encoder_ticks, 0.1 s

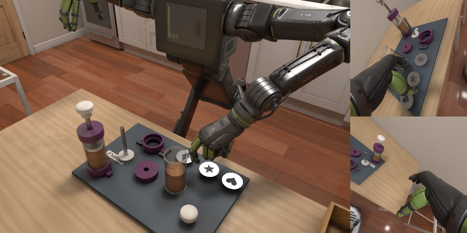R joints 122 60 -74 129 -85 100 -111, 356 -207 323, -1 0 -100, 100 0 -1, 96, tips 15 -12 123, 21 106 124, 4 106 125, -13 107 122, -28 104 102. L joints -45 110 27 113 110 -31 -21, 435 290 71, 1 -1 -100, -69 72 -1, 63, tips 15 -8 125, 24 -86 126, 6 -86 125, -10 -40 66, -21 -39 60. Torso joints 407. Base. Camera 935 500 615, -66 -43 -61, -55 84 0
3433,2730,1203,3513,1084,3191,784,96,15,-12,123,21,106,124,4,106,125,-13,107,122,-28,104,102,1538,3304,2361,3339,3301,1701,1806,63,15,-8,125,24,-86,126,6,-86,125,-10,-40,66,-21,-39,60,407,0,0,2048

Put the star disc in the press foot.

3432,2730,1203,3513,1084,3191,784,96,15,-12,123,21,106,124,4,106,125,-13,107,122,-28,104,102,1500,3310,2372,3322,3316,1725,1781,64,15,-7,125,24,-86,126,6,-87,125,-10,-40,65,-21,-39,59,407,0,0,2048
